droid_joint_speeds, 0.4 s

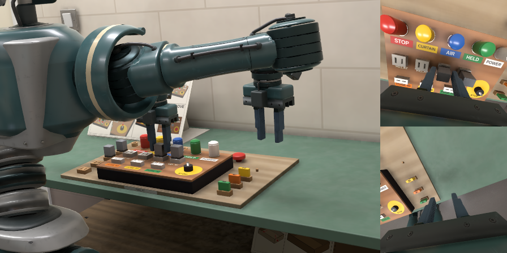R joints 117 74 -120 116 -85 83 -131, 385 -348 163, -1 0 -100, -17 -99 0, 39. L joints 70 16 -80 96 71 -96 77, 423 8 89, 0 0 -100, 0 -100 0, 38. Torso joints 375. Base. Camera -730 -902 530, 79 55 -26, 55 -83 -9

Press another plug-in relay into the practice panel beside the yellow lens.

[0.00, 0.00, 0.00, 0.00, 0.00, 0.00, 0.00, 0.65, 0.07, 0.00, 0.06, 0.03, 0.07, -0.09, 0.02, 0.66, 0.000, 0.000, 0.000, 0.000]
